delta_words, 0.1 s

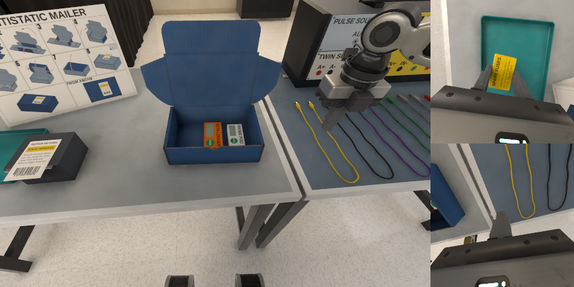R 275 313 324, 0 100 0, 100 0 2, 0. L -708 364 264, -34 94 3, 8 0 100, 44. Base. Head -1 50. Camera 435, 0 76 65, 100 0 0

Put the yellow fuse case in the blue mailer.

R right 0 L right 55 up 19 away 10 tipaway 0 close 10 B500500500
